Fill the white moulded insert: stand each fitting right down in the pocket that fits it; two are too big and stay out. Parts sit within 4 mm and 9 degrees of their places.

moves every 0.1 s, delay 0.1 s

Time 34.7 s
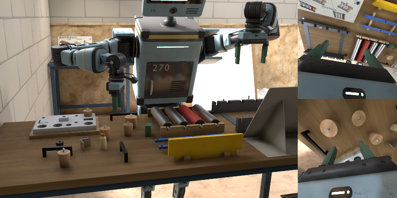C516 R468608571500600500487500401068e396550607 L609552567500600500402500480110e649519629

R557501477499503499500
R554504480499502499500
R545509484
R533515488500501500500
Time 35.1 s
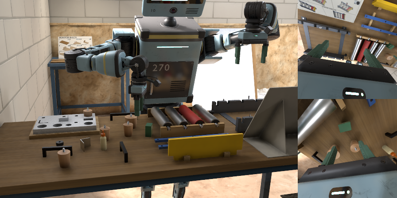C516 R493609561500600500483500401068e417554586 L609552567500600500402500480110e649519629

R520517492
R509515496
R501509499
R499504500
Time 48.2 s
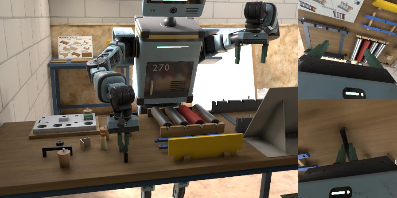C516 R476629506500600500404500474012e444563575 L609552567500600500402500480110e649519629

hold
R500500500500500500496
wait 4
R500490500
R499478501
R496464505e485481501
R491455511
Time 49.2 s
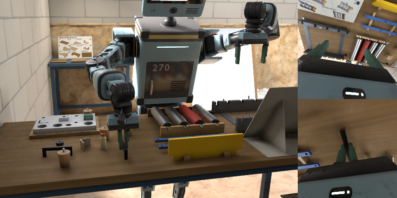C516 R476625506500600500403500474011e443561575 L609552567500600500402500480110e649519629

R482454522
R473464533
R465475542
R461487548500501500500e444495535
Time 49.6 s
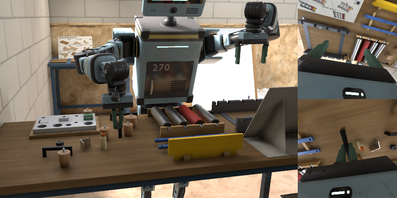C516 R469607515500600499403500474011e427554580 L609552567500600500402500480110e649519629

R460496550e448495539
R460500551501501500500e453495542
R460501550e457494546
R460501550501501500500e462492548
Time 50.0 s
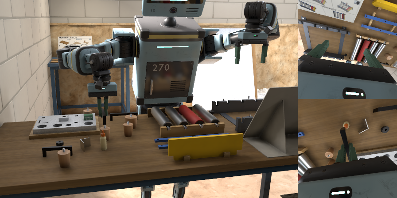C516 R452603536500600499403500475011e404551597 L609552567500600500402500480110e649519629

R459500551
R460501551501501500500
R460502551
R460504550501501500500
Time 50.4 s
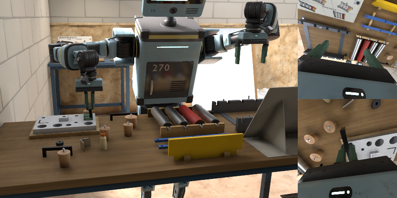C516 R435603558500600499403500477011e388547620 L609552567500600500402500480110e649519629

R463508547
R467514541501501500500
R476522530
R485526519
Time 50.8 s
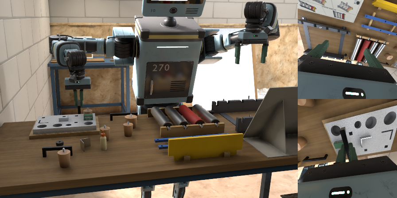C516 R419607578500600500402500478011e382540645 L609552567500600500402500480110e649519629

R493522509e500501506
R497516502
R499508499
R500503500
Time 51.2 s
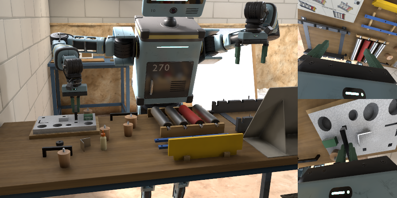C516 R415616584500600500402500478011e381539650 L609552567500600500402500480110e649519629

hold
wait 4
R500500500
R500502499500501500500
R500504499
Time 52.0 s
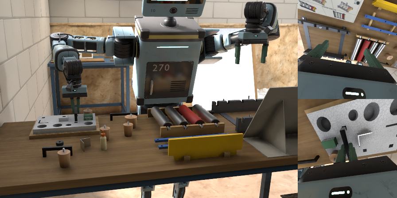C516 R415617584500600500402500478011e381539649 L609552567500600500402500480110e649519629

R500505500
R500505500
R500505500
R500505500
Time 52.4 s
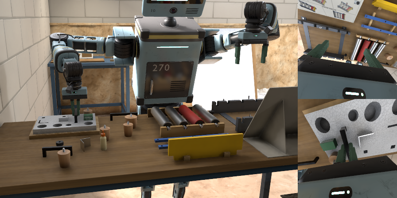C516 R415619583500600500402500479011e381540648 L609552567500600500402500480110e649519629

R500505500
R500506500
R500506500
R500505500
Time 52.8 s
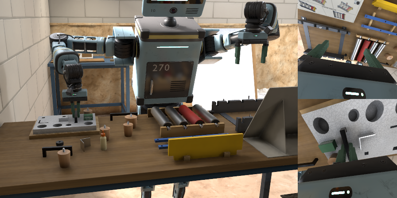C516 R415622583500600500402500479011e381540648 L609552567500600500402500480110e649519629

R500505500
R500504500
R500500500
hold
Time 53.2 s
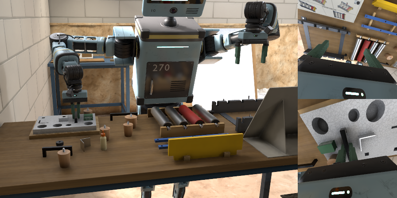C516 R415623583500600500402500479011e381540647 L609552567500600500402500480110e649519629

hold
hold
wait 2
R500500500500500500510
hold
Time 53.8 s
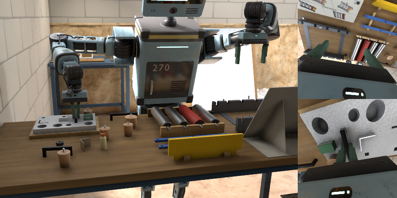C516 R415623583500600500402500479011e381540647 L609552567500600500402500480110e649519629

hold
hold
R500499500
R500490500
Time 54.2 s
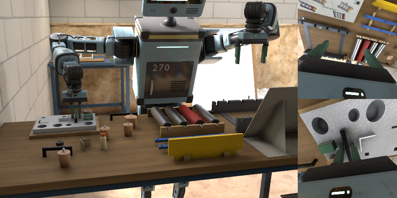C516 R415623583500600500402500479021e381540647 L609552567500600500402500480110e649519629

R502480499
R511475495
R523475490500500500540
R538482483500500500540
